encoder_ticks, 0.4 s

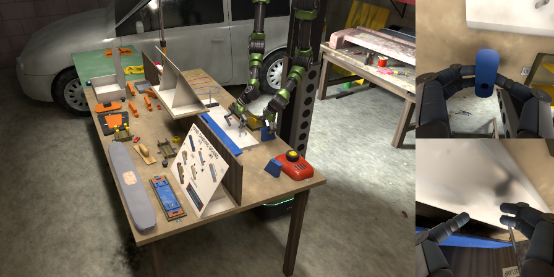R joints -56 11 55 -52 -62 -45, 427 137 23, 31 31 -90, -71 70 0, 48, tips 0 -33 130, 12 32 131, -12 32 131. L joints 33 -18 92 33 -97 55, 284 284 38, 0 1 -100, 0 -100 -1, 22, tips 0 19 129, 12 -20 130, -12 -20 130. Torso joints 838. Base. Camera 1313 1790 1154, -33 -77 -54, -92 40 -1
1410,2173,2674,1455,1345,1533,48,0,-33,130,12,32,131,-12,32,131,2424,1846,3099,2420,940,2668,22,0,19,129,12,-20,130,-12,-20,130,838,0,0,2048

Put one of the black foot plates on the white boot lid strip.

1409,2172,2675,1456,1343,1533,48,0,-33,129,12,32,131,-12,32,130,2426,1850,3080,2419,952,2659,7,0,11,125,12,-12,127,-12,-12,127,838,0,0,2048
